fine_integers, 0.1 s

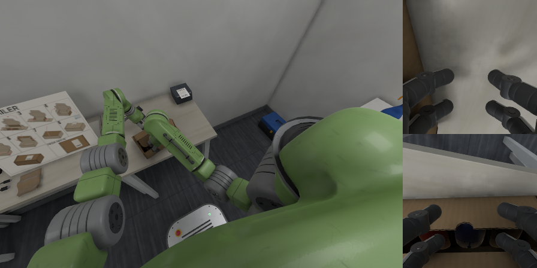R 510 -22 859, 30 5 -95, -21 98 -1, 56, tips 18 -36 146, 18 36 146, -18 36 147, -18 -36 147. L 709 24 824, 13 -24 -96, 98 20 9, 34, tips 19 26 146, 18 -24 146, -18 -26 146, -18 26 146. Base. Camera 97 -33 1481, 49 -26 -83, -46 -89 0
51003,-2247,85882,-3064,28192,303,5609,1807,-3620,14626,1842,3589,14634,-1842,3610,14686,-1842,-3616,14713,70860,2375,82430,18311,22222,-1455,3376,1859,2562,14638,1842,-2414,14645,-1842,-2566,14637,-1842,2573,14617,0,0,0

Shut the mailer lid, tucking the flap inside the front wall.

52412,-1932,85816,-3000,28695,224,5640,1806,-3635,14627,1842,3620,14638,-1842,3696,14684,-1842,-3594,14679,70714,2326,82135,18255,22229,-1433,4003,1860,2566,14636,1842,-3009,14714,-1842,-2652,14661,-1842,2563,14620,0,1,1
